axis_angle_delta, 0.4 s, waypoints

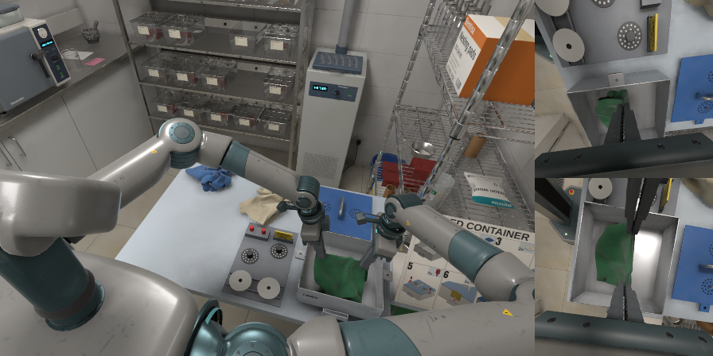R 515 -450 108, -1 13 -99, 100 1 0, 4. L 513 -317 107, 0 -29 -96, 100 2 0, 4. Base. Camera -52 -285 912, 71 19 -68, 27 -96 2

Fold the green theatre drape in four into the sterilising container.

right position: 2.6 0.0 -2.6; rotation: -0.33 -0.89 0.31 0.2; gripper: 0.4
left position: 2.6 0.1 -2.6; rotation: 0.18 -0.98 -0.03 0.3
base: 0.0 0.0 0.0
